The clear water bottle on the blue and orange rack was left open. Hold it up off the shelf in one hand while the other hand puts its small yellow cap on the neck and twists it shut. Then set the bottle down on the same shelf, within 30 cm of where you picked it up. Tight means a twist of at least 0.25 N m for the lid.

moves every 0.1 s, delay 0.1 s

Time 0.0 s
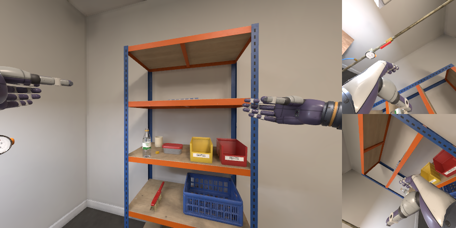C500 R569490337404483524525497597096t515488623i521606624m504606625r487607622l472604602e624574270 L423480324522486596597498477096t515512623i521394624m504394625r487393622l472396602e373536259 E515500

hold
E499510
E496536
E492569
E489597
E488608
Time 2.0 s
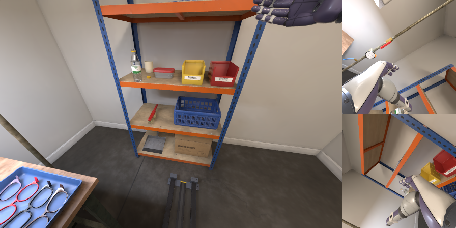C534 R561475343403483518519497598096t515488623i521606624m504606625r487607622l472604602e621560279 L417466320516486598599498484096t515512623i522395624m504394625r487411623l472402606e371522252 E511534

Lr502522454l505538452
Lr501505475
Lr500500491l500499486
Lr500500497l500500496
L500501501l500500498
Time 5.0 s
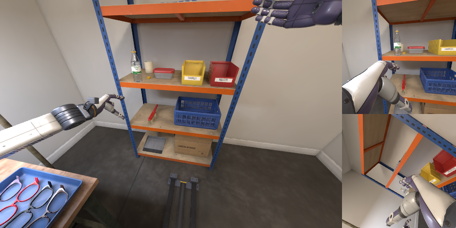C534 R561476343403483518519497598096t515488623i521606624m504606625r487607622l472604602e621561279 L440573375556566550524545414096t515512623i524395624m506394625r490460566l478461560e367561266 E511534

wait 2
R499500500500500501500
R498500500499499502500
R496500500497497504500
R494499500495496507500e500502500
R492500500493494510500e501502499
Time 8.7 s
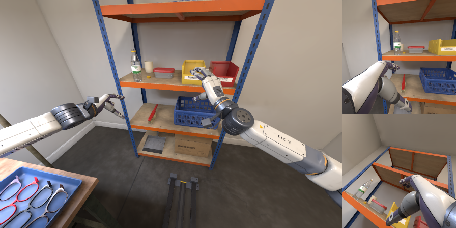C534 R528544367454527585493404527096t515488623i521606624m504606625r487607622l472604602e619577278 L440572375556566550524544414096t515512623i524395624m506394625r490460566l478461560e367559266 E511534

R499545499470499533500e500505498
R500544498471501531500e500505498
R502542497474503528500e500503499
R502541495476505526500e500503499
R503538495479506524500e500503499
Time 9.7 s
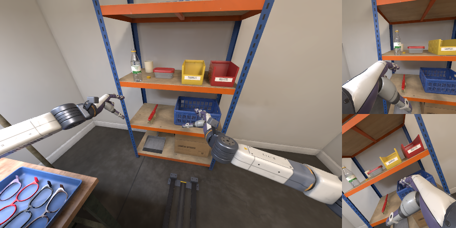C534 R528583363430531565562479576096t515488623i521606624m504606625r487607622l472604602e619582276 L440572375556566550524544414096t515512623i524395624m506394625r490460566l478461560e367559266 E511534

R504517496491505509500e499502500
R502512496494504506500e500501500
R501508497496502504500e499501500
R500504498498501502500
R501502500
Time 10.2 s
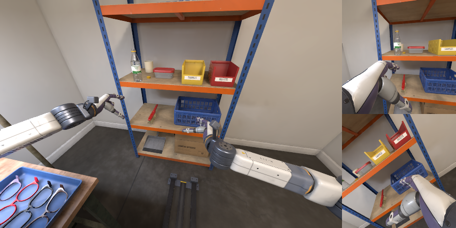C534 R530591361431529566569499572096t515488623i521606624m504606625r487607622l472604602e619582276 L440572375556566550524544414096t515512623i524395624m506394625r490460566l478461560e367559266 E511534

hold
R500500500500500500500
R500500500
hold
Re497512496
Re493528491
Re488541487
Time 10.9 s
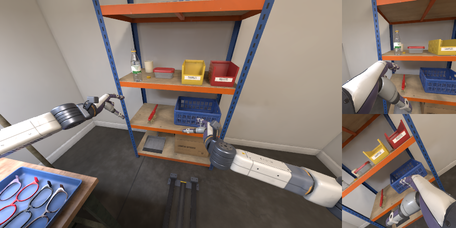C534 R530591361431529566569500572096t515488623i521606624m504606625r487607622l472604602e618584275 L440572375556566550524544414096t515512623i524395624m506394625r490460566l478461560e367559266 E511534

R500500500e484545486
Re480545485
Re477544484
Re473542484
Re469541483
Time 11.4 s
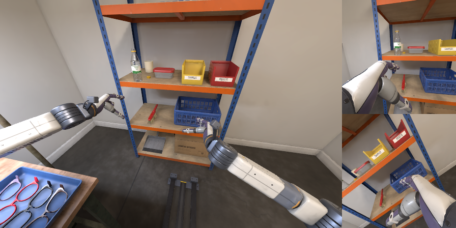C534 R530591361431530566569500572096t515488623i521606624m504606625r487607622l472604602e611604268 L440572375556566550524544414096t515512623i524395624m506394625r490460566l478461560e367559266 E511534

Re465539484
Re461538483
Re456536483
Re452532484
R500500500e449529484
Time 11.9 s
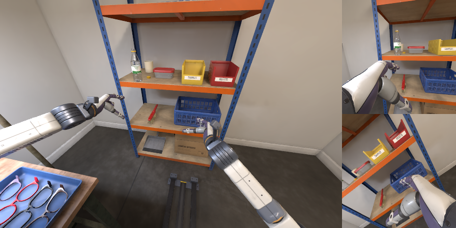C534 R530591361431530566569500572096t515488623i521606624m504606625r487607622l472604602e593623261 L440572375556566550524544414096t515512623i524395624m506394625r490460566l478461560e367559266 E511534

Re452523486
hold
R500500500
hold
hold
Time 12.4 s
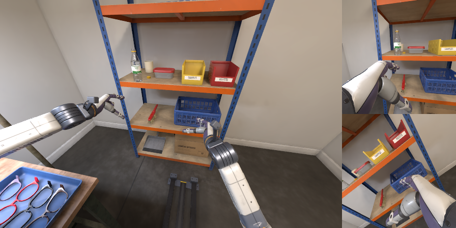C534 R530591361431530566569500572096t515488623i521606624m504606625r487607622l472604602e577631256 L440572375556566550524544414096t515512623i524395624m506394625r490460566l478461560e367559266 E511534

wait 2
R500498500 L500498500
R500494500e497495499 L500494500e500494500
R500488500e497490499 L500489500e500489500
R500484500e498484499 L500484500e500483500
R500481500e500480500 L500480500e500480500
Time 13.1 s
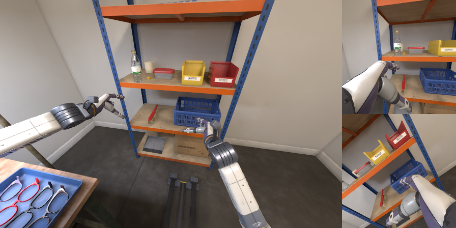C534 R530591361431529566569500572096t515488623i521606624m504606625r487607622l472604602e576632256 L440572375556566550524544414096t515512623i524395624m506394625r490460566l478461560e367559266 E511534

R500476500e500477501 L500475500e500477500
R500472500e500475503 L500472500e500477500
R500471500e500475503 L500472500e500477500
R500474500e500476501 L500474500e500477500
R500477500e500477499 L500477500e500477500
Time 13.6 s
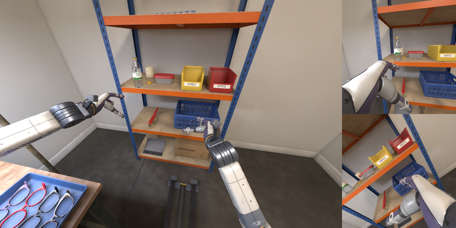C534 R530589361431529566569500572096t515488623i521606624m504606625r487607622l472604602e576631257 L440571375556566550524545414096t515512623i524395624m506394625r490460566l478461560e367559266 E511534

R500478500e500477499 L500478500e500477500
R500477500e500477500 L500477500e500477500
R500477500e500477500 L500476500e500477500
R500477500e500477500 L500477500e500477500
R500476500e500477500 L500476500e500476500
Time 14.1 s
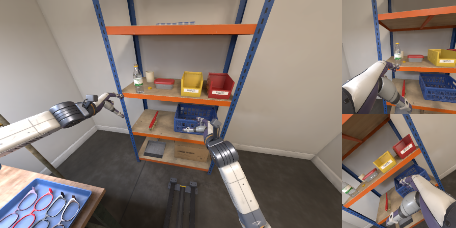C534 R530589361431530566569500572096t515488623i521606624m504606625r487607622l472604602e576631257 L440571375556566550524544414096t515512623i524395624m506394625r490460566l478461560e367560266 E511534

R500477500e500477500 L500478500e500477500
R500477500e500477500 L500476500e500477500
R500477500e500477499 L500478500e500477500
R500477500e500477500 L500476500e500476500
R500478500e500477500 L500478500e500477500
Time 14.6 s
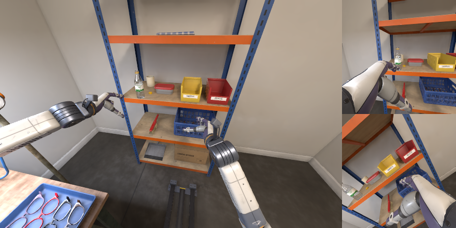C534 R530589361431530566569500572096t515488623i521606624m504606625r487607622l472604602e576631257 L440570375556566550524544414096t515512623i524395624m506394625r490460566l478461560e367559266 E511534

R500477500e500477500 L500476501e500477500
R500478500e500477499 L500479500e500477500
R500477500e500477499 L500477500e500477500
R500477500e500477499 L500477500e500477500
R500476500e500476500 L500476500e500477500
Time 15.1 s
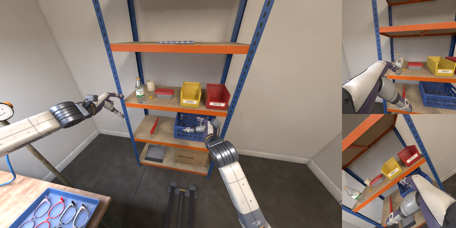C534 R530590361431530566569500572096t515488623i521606624m504606625r487607622l472604602e576631257 L440571375556566550524544414096t515512623i524395624m506394625r490460566l478461560e367559266 E511534

R500475500e500476500 L500475500e500476500
R500476500e500476500 L500476500e500476500
R500476500e500476500 L500476500e500476500
R500477500e501477500 L500477500e500476500
R500477500e501477500 L500477500e500476500
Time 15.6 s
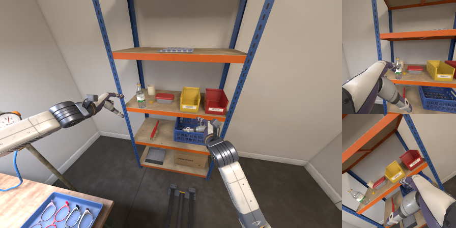C534 R530589361431529566569500572096t515488623i521606624m504606625r487607622l472604602e576631257 L440571375556566550524544414096t515512623i524395624m506394625r490460566l478461560e367560266 E511534

R500479500e500478499 L500478500e500477500
R500481500e500478497 L500482500e500477499
R500486500e500481496 L500486500e500479499
R500490500e501487497 L500490500e500486500
hold
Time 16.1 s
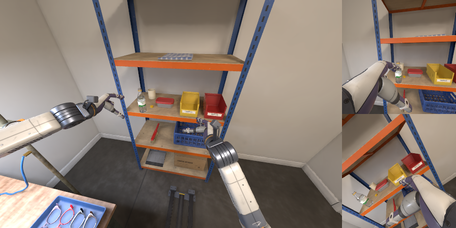C534 R530590361431529566569500572096t515488623i521606624m504606625r487607622l472604602e576631256 L440572375556566550524544414096t515512623i524395624m506394625r490460566l478461560e367558266 E511534

hold
hold
hold
hold
B501500501
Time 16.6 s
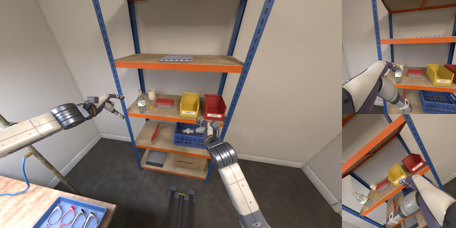C534 R530591361431530566569500572096t515488623i521606624m504606625r487607622l472604602e576632256 L440572375556566550524544414096t515512623i524395624m506394625r490460566l478461560e367560266 E511534

B507500505
B517500511
B529500518
B539500525
B547499531
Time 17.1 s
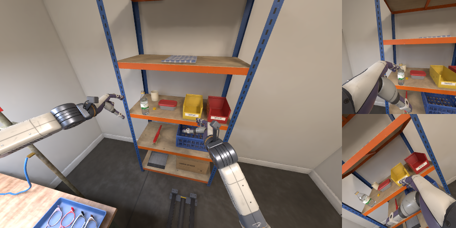C534 R530591361431529566569499572096t515488623i521606624m504606625r487607622l472604602e576632254 L440572376556566550524545414096t515512623i524395624m506394625r490460566l478461560e367560267 E511534

B555497536
B561495540
B565494543
B568492545
B569489546
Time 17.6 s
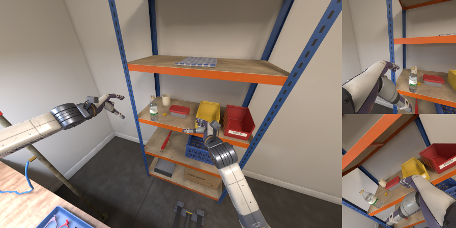C534 R530591361431529566569500572096t515488623i521606624m504606625r487607622l472604602e576632256 L440572375556566550524545414096t515512623i524395624m506394625r490460566l478461560e366560267 E511534

B568486545
B566485544
B561484541
B556483538
B549484534
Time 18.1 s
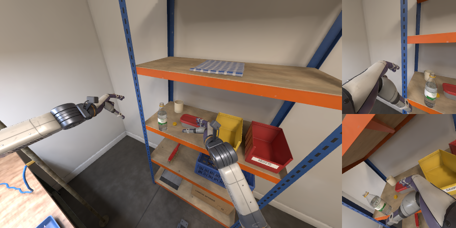C534 R530591361431529566569500572096t515488623i521606624m504606625r487607622l472604602e576632255 L440572375556566550524544414096t515512623i524395624m506394625r490460566l478461560e366559266 E511534

B540486529
B531487523
B522491515
B513495509
hold
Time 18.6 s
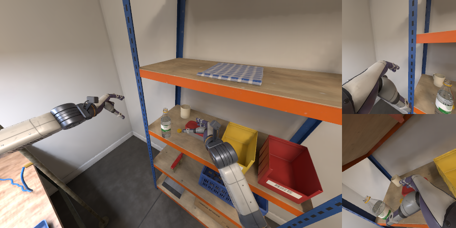C534 R530591361431529566569500572096t515488623i521606624m504606625r487607622l472604602e575632254 L440572375556566550524544414096t515512623i524395624m506394625r490460566l478461560e366559266 E511534

hold
hold
hold
hold
hold
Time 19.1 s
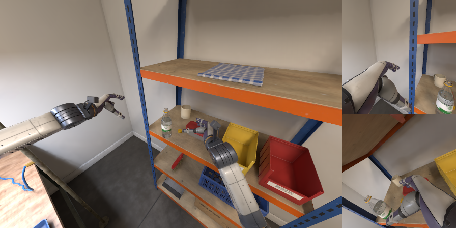C534 R530591361431529566569500572096t515488623i521606624m504606625r487607622l472604602e576632256 L440572375556566550524545414096t515512623i524395624m506394625r490460566l478461560e367560267 E511534

hold
hold
R495502503t500504501i500496501m500495500r500495500l500497502e505497504
R489505509500499500500e509493510
R480510518i500496501m500495500r500495500l500497502e509489517
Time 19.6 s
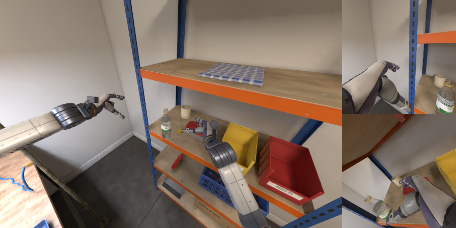C534 R529591361431529566569500572096t515489623i521605625m504605625r488606622l472604602e577631256 L440572375556566550524545414096t515512623i524395624m506394625r490460566l478461560e367560266 E511534

R472513524500498500500t500506501i500497501m500500501e506486523
R467516527500498500500t500501500i500499500m500499500e503484527
R467515527500498500500e500483527
R474512522e495488521
R483507515500499500500
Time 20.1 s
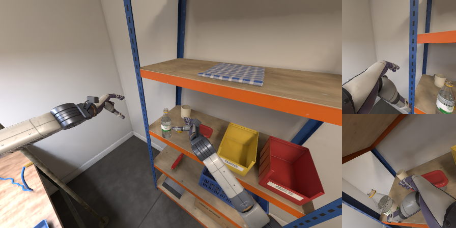C534 R516597372429529564567500574091t515494624i521600626m504601625r488601622l472601604e579625267 L440572375556566550524544414096t515512623i524395624m506394625r490460566l478461560e367560266 E511534

R492504506
R497501502
hold
hold
hold
R497501503
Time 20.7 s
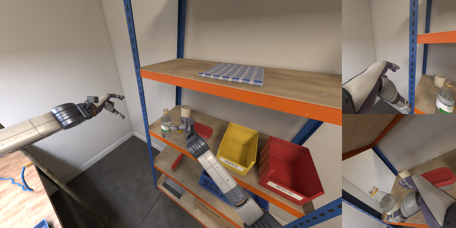C534 R512599376429529564566500575092t515493624i521600625m504601625r488601622l472601604e577623270 L440572375556566550524544414096t515512623i524395624m506394625r490460566l478461560e367560266 E511534

R492502506
R485504511
R481506515
R479508518
R479509518
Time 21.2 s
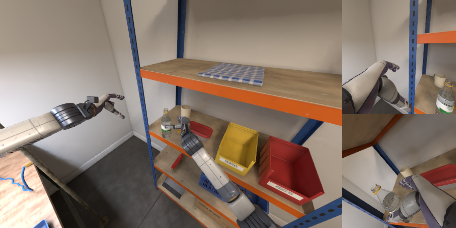C534 R506601381429529564566500575092t515493624i521600625m504601625r488601622l472601604e572623273 L440572375556566550524544414096t515512623i524395624m506394625r490460566l478461560e367560266 E511534

R480510517e482493510
R481510515e489490512
R482510515e494487515
R483510515e495487516
R485509514e496486516
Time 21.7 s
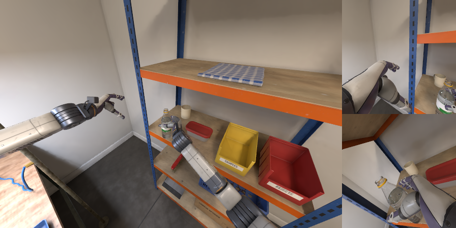C534 R496606389429529564566500575092t515493624i521600625m504601625r488601622l472601604e564619278 L440572375556566550524544414096t515512623i524395624m506394625r490460566l478461560e367560266 E511534

R487507512t500506500i500495500m500495500r500495500l500496502e497486514
R490506509e498488511
R493504506i500495500m500495500r500495500e499491508
R496502503t500504501m500499500l500498501
Rt500501500m500499500
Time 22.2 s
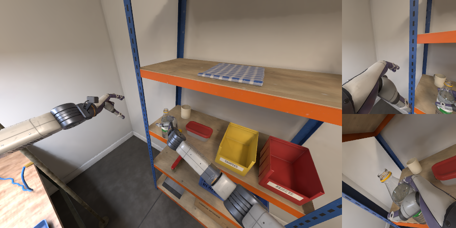C534 R491609394429529564567500575081t515499624i521595625m504595625r488596622l472597606e563613284 L440572375556566550524544414096t515512623i524395624m506394625r490460566l478461560e367560266 E511534

Rm500499500
Rt500503500i500495500m500495500r500495500l501496502
Rt499505500
Ri500495500m500495500r500495500l500496502
Rt500504500i500495500m500495500r500495500l500496501
Rt500504500i500495500m500495500r500495500l500494501
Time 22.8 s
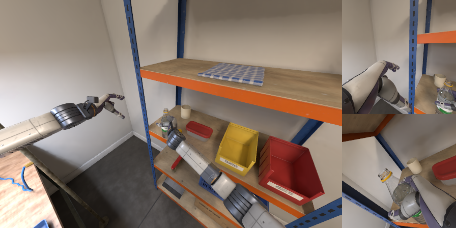C534 R491609394429529564566500575071t515504625i521590625m504590625r488590622l473593608e563612285 L440572375556566550524544414096t515512623i524395624m506394625r490460566l478461560e367560266 E511534

Rt500504500i500495500m500495500r500495500l500501500
Rt500504500i500495500m500495500r500495500
Rt500504500i500495500m500495500r500495500
Rt500504500i500495500m500495500r500495500
Rt500504500i500495500m500495500r500495500
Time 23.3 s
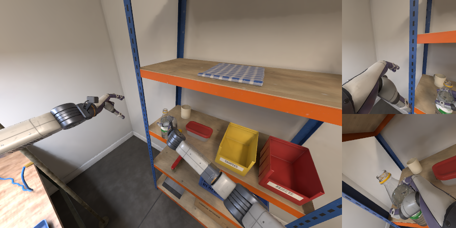C534 R491609394429529564566500575058t515509625i521582625m504583625r488583622l473590609e563612285 L440572375556566550524544414096t515512623i524395624m506394625r490460566l478461560e367560266 E511534

Rt500504500i500495500m500495500r500495500
Rt500504500i500495500m500495500r500495500
Rt500499500i500495500m500495500r499500500
Ri500495500m500495500
Ri500495500m500495500
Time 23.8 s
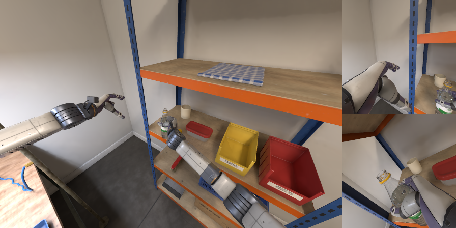C534 R491609394429529564567500575046t515513625i521574625m504575625r488578622l473591609e563612285 L440572375556566550524544414096t515512623i524395624m506394625r490460566l478461560e367560266 E511534

Ri500501500m500495500
Ri500501500m500495500r501500500
Rt500507499i500496499m500499499r501499500l500499500
Rt501522497i500487498m500495498r501497500
Rt503535491i500481495m500492496r500496499l500499500
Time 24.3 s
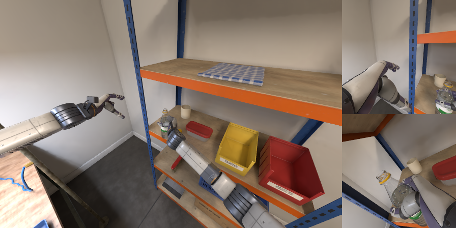C534 R491609394429529564566500575044t515512624i521572625m504570626r488578622l473590609e563612285 L440572375556566550524544414096t515512623i524395624m506394625r490460566l478461560e367560266 E511534

Rt503536490i499481494m500489496r500494499l499501500
Rt503533490i499480494m500487496r500494499l499501500
Rt502530492m500487496r500494499
Rr500493499l500501500
hold
